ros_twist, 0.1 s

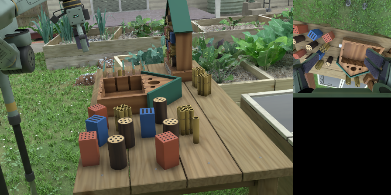R 499 -87 270, 15 -7 -99, -17 98 -10, 120. Base. Camera 638 -1190 505, 6 93 -37, 99 -9 -7

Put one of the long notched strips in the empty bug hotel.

twist: {linear: {x: 0.078, y: 0.217, z: -0.036}, angular: {x: -0.04, y: -0.32, z: 0.20}}
gripper: {position: 0.120}
cmd_vel: {linear: {x: 0.000, y: 0.000}, angular: {z: 0.00}}
